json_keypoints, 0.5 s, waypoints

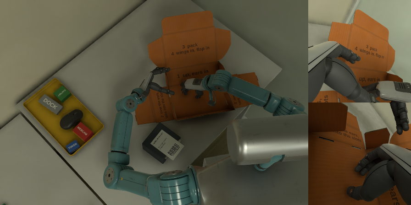R 539 57 777, 0 0 -100, 60 80 0, 37, tips 14 20 124, 21 71 125, 4 73 125. L 569 155 886, -4 -96 -29, -100 2 5, 96, tips 15 12 123, 21 -101 126, 4 -106 125. Base. Camera -79 329 2180, 40 -7 -92, -18 -98 -1
{"right": {"points": [539.1, 56.6, 897.1, 522.2, 33.9, 777.1, 556.3, 79.1, 777.1], "thumb": [14.2, 20.3, 123.9], "index": [21.1, 70.5, 124.8], "middle": [4.0, 73.2, 124.8]}, "left": {"points": [573.6, 269.6, 921.6, 511.4, 156.2, 889.5, 627.2, 153.7, 883.3], "thumb": [15.4, 12.1, 123.0], "index": [20.9, -101.4, 125.6], "middle": [4.0, -106.4, 125.3]}, "base": [0.0, 0.0, 0.000]}

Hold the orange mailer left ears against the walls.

{"right": {"points": [538.4, 55.1, 886.5, 521.0, 31.8, 766.5, 556.0, 78.0, 766.5], "thumb": [15.2, 20.4, 124.0], "index": [21.1, 73.1, 125.3], "middle": [4.0, 73.4, 125.2]}, "left": {"points": [567.4, 260.5, 901.8, 510.0, 143.6, 873.6, 625.7, 145.9, 866.5], "thumb": [14.8, 12.8, 123.1], "index": [21.0, -106.3, 124.0], "middle": [4.0, -105.8, 125.4]}, "base": [0.0, 0.1, 0.000]}
